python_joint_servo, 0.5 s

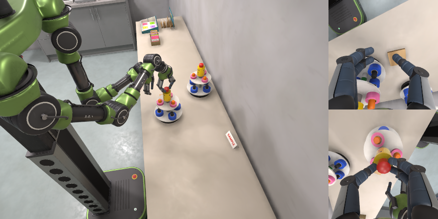R joints -52 37 72 -20 -74 -151, 511 273 248, 0 0 -100, -93 -38 1, 24, tips 0 -21 144, 12 19 146, -12 20 146. L joints 24 -9 116 -24 -74 -142, 405 412 131, 0 0 -100, 47 88 0, 41, tips 0 30 146, 12 -29 147, -12 -28 146. Torso joints 780. Base. Camera 437 -641 1044, 3 68 -73, 99 -13 -7
right.servo_j([-0.909, 0.648, 1.258, -0.341, -1.297, -2.629])
right.gripper.move(0.024)
right.move_thumb(0.000, -0.021, 0.144)
right.move_index(0.012, 0.019, 0.146)
right.move_middle(-0.012, 0.020, 0.146)
left.servo_j([0.412, -0.162, 2.017, -0.427, -1.295, -2.478])
left.gripper.move(0.041)
left.move_thumb(0.000, 0.030, 0.146)
left.move_index(0.012, -0.029, 0.147)
left.move_middle(-0.012, -0.028, 0.146)
torso.move(0.780)
base.move(0.000, 0.000, 0.000)

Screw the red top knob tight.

right.servo_j([-0.959, 0.916, 0.759, -0.701, -1.791, -1.478])
right.gripper.move(0.008)
right.move_thumb(0.000, -0.011, 0.141)
right.move_index(0.012, 0.012, 0.144)
right.move_middle(-0.012, 0.011, 0.144)
left.servo_j([0.411, -0.162, 2.017, -0.428, -1.295, -2.477])
left.move_thumb(0.000, 0.029, 0.145)
